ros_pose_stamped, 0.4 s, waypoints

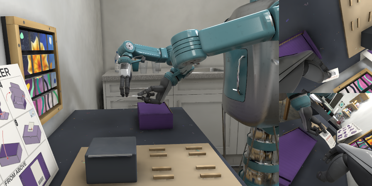R 564 -154 127, 0 -1 -100, 13 99 -1, 38, tips 15 20 124, 21 73 125, 4 73 125. L 501 -3 140, 95 31 2, -3 1 100, 0, tips 15 -41 124, 17 -51 125, 6 -45 63. Base. Camera 509 898 322, 0 -98 -18, -100 1 -2
right_pose: {position: {x: 0.5640, y: -0.1545, z: 0.1275}, orientation: {x: 0.067, y: 0.998, z: -0.003, w: 0.002}}
right_gripper: {position: 0.0378}
right_thumb: {thumb_x: 0.0152, thumb_y: 0.0202, thumb_z: 0.1243}
right_index: {index_x: 0.0209, index_y: 0.0731, index_z: 0.1255}
right_middle: {middle_x: 0.0041, middle_y: 0.0731, middle_z: 0.1251}
left_pose: {position: {x: 0.5005, y: -0.0033, z: 0.1403}, orientation: {x: 0.406, y: 0.569, z: 0.575, w: 0.425}}
left_gripper: {position: 0.0000}
left_thumb: {thumb_x: 0.0150, thumb_y: -0.0407, thumb_z: 0.1239}
left_index: {index_x: 0.0167, index_y: -0.0506, index_z: 0.1254}
left_middle: {middle_x: 0.0063, middle_y: -0.0455, middle_z: 0.0628}
base: {forward: 0.0000, left: 0.0000, turn_left: 0.000}

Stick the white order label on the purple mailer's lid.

right_pose: {position: {x: 0.5637, y: -0.1551, z: 0.1276}, orientation: {x: 0.067, y: 0.998, z: -0.002, w: 0.003}}
right_gripper: {position: 0.0377}
right_thumb: {thumb_x: 0.0153, thumb_y: 0.0201, thumb_z: 0.1243}
right_index: {index_x: 0.0209, index_y: 0.0732, index_z: 0.1255}
right_middle: {middle_x: 0.0040, middle_y: 0.0733, middle_z: 0.1252}
left_pose: {position: {x: 0.5002, y: -0.0039, z: 0.1406}, orientation: {x: 0.406, y: 0.569, z: 0.575, w: 0.425}}
left_thumb: {thumb_x: 0.0173, thumb_y: -0.0531, thumb_z: 0.1195}
left_index: {index_x: 0.0187, index_y: -0.0378, index_z: 0.1202}
left_middle: {middle_x: 0.0063, middle_y: -0.0455, middle_z: 0.0627}
base: {forward: -0.0451, left: -0.0921, turn_left: 0.073}
